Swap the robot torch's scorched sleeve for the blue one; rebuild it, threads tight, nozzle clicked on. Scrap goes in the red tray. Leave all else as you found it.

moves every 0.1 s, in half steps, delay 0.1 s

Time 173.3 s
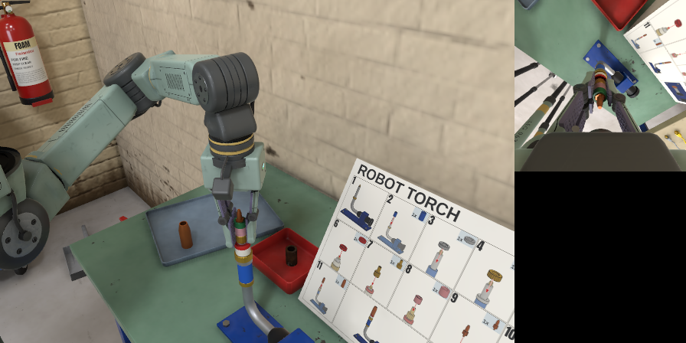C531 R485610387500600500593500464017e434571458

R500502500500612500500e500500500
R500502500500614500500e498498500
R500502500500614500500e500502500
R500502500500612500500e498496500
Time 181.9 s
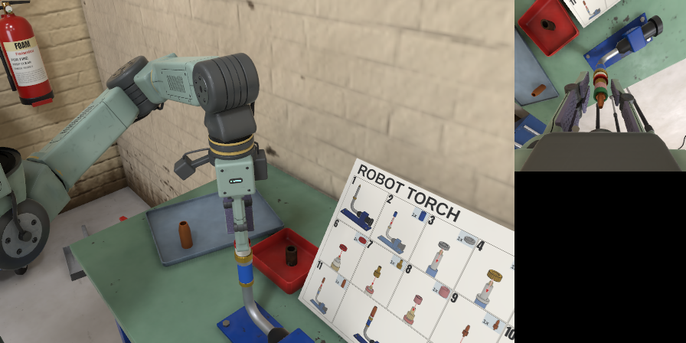C531 R485608387500600500512500401036e435571458

R500432500500486500500
R500432502500484500500
R496444507500484500509
R488464520500484500500
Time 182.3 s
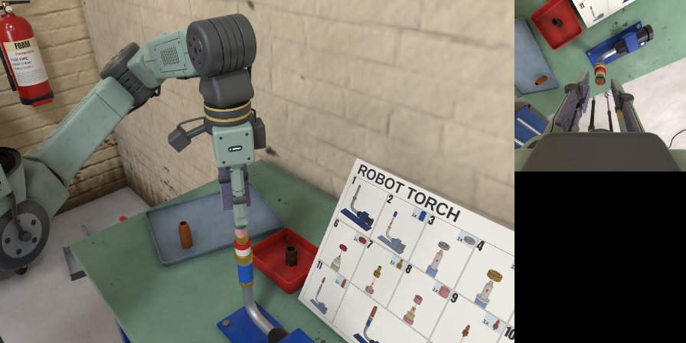C531 R485595388500600500522500402037e433564456

R478480536500484500500
R465496558500484500500
R456510572500484500500e420512540
R450528579500484500500e395504539
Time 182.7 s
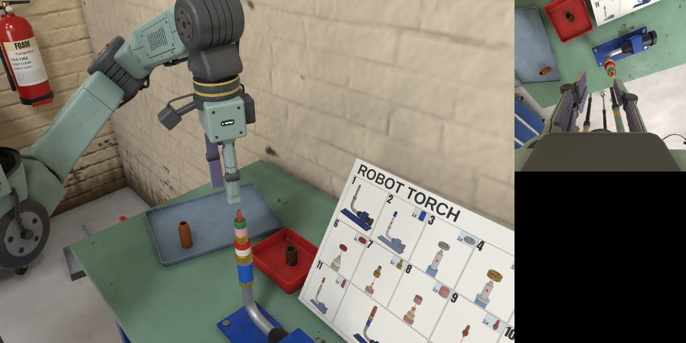C531 R480592396500600500533499406045e422564461

R447544583502484500500e392514538
R448556581502484502500e399528533
R453564578500484502500e393522524
R453568576500484502500e392524518
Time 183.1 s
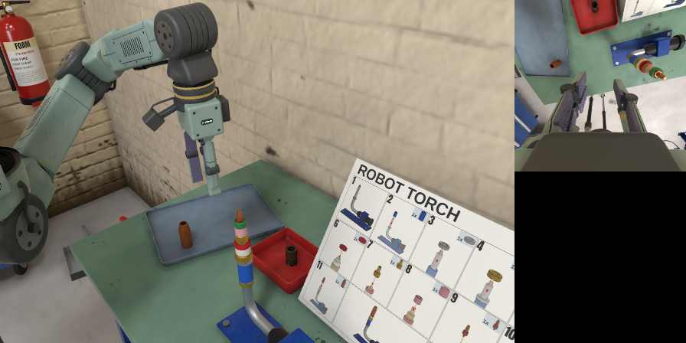C531 R469601413500600500544500410045e400569468

R453566574500484500500e394520508
R454568572500484500500e396518500
R456566572502484500500e404524498
R453566574502484500500e415542498
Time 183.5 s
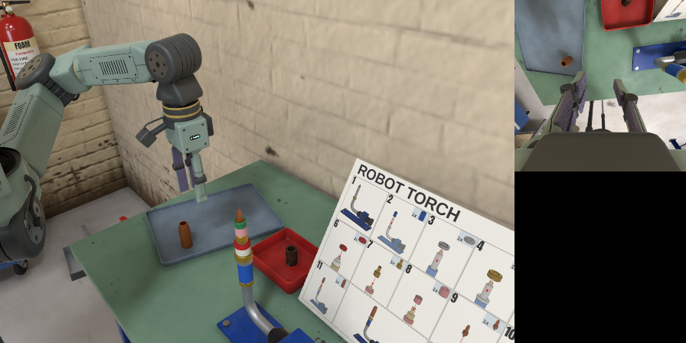C531 R459615428500600499554499416045e378573469

R453566574500484500500e421550495
R456572570500484500500
R460574563502486500500
R469576549502484500500
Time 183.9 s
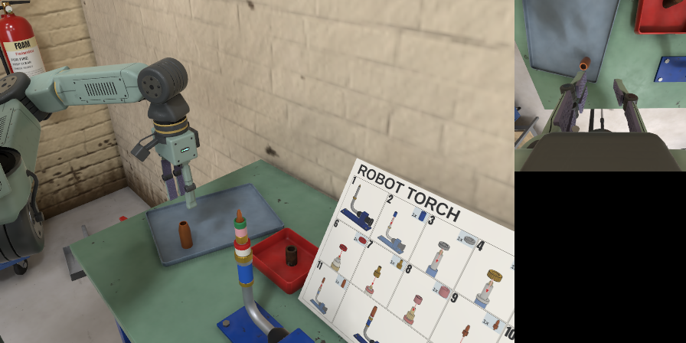C531 R450630443500600499563499422045e362584468

R482570529502484500500
R493552513502490500500
R497532505502494500500
R500516502
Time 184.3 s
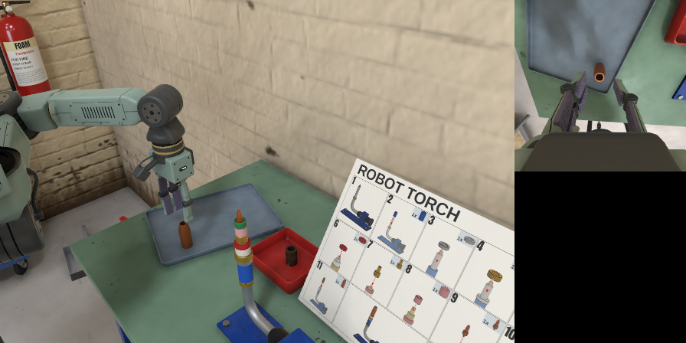C531 R447643449500600500570500428045e358590467

hold
R500502500
hold
hold
hold
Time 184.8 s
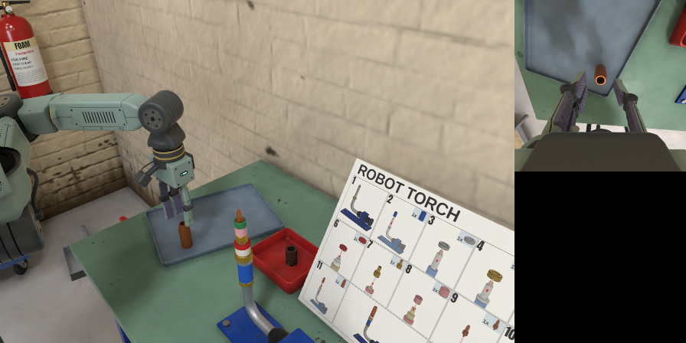C531 R447644449500600500570500429045e358590467

hold
R500514498
R500528498
R502540500
R502544500
R502542500
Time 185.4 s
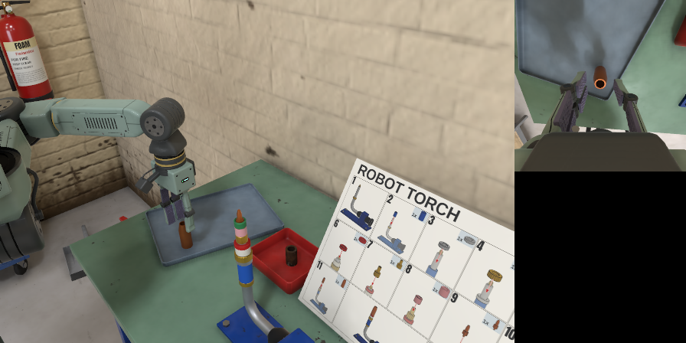C531 R447650449500600500570500429045e358594467

R500534500
R500524500
R500516498
R500508498
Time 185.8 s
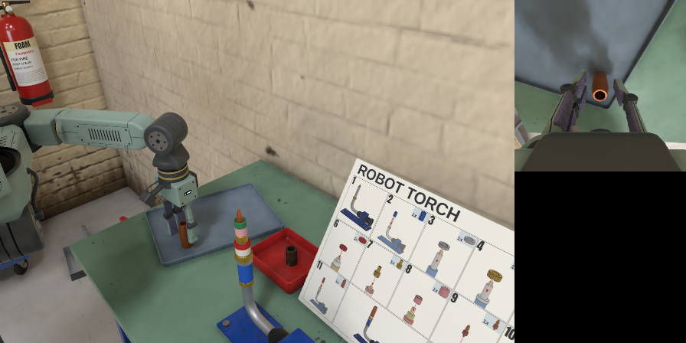C531 R447657449500600500570500429045e358597467

hold
hold
R500500500500500500470
hold
hold
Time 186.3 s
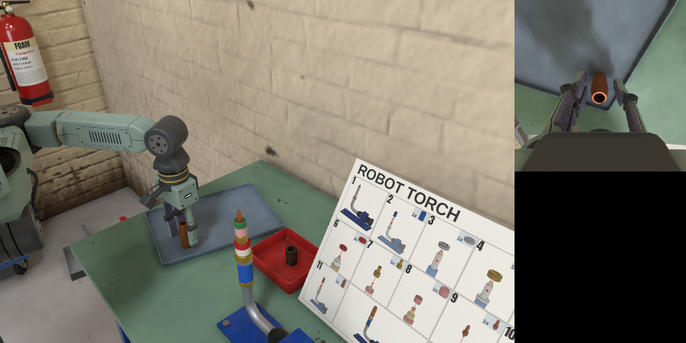C531 R447658449500600500570500429044e358597467

hold
hold
hold
hold
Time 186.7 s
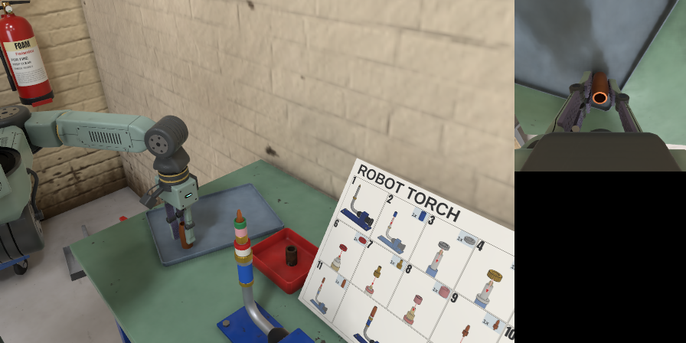C531 R447658449500600500570500429026e359597467

hold
hold
hold
hold
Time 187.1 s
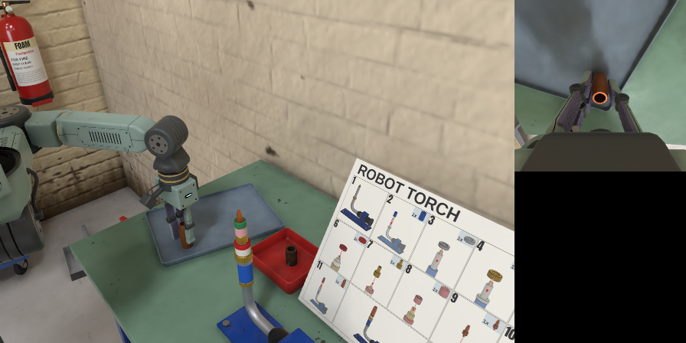C531 R447658449500600500570500429025e359597467

hold
R500482500
R500462500
R500434500
R500414500
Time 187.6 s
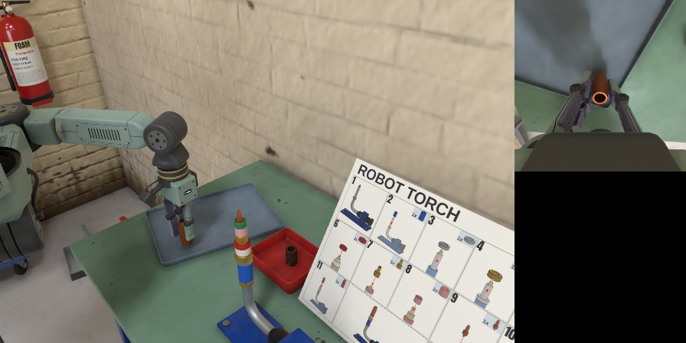C531 R447653449500600500570500429025e358593467

R503400495
R509398486
R521406468
R531414451
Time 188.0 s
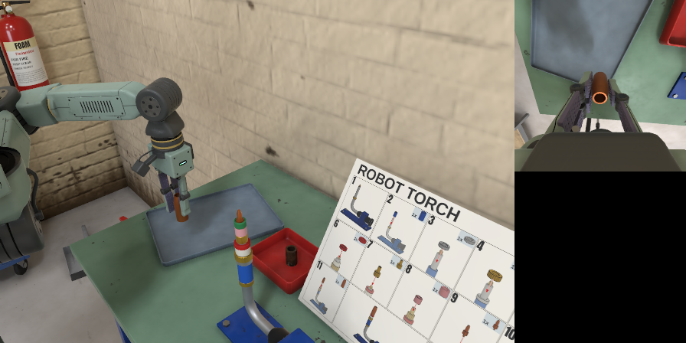C531 R448632447500600501570500429025e362582467

R540422439
R543428432
R546428428
R544428428
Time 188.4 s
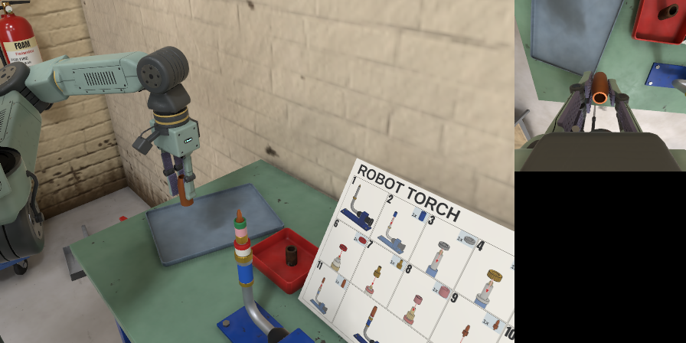C531 R456616434500600501570501429025e376570467

R544428428
R544428428
R544430430
R546430430e586466482
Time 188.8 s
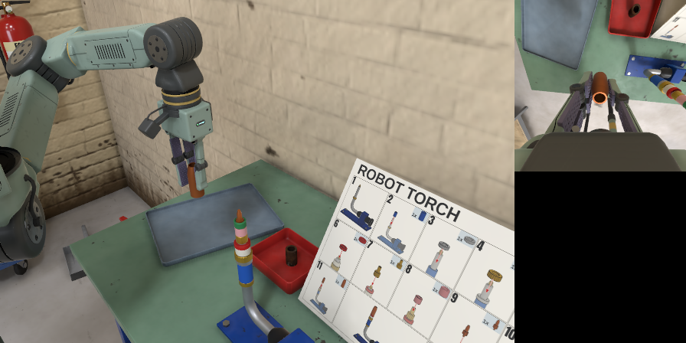C531 R465601419500600501570501429025e392558464

R546434428e592476481
R547440426e601486477
R550450419e601484469
R550468419e603496467
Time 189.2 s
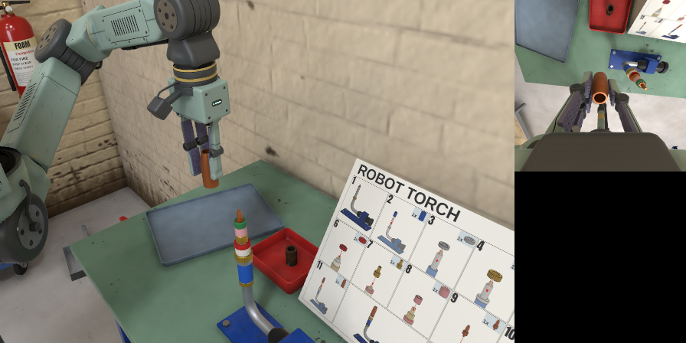C531 R475588403500600500570500429025e413553458

R547484426e587496468
R537498441
R525514458
R516528475
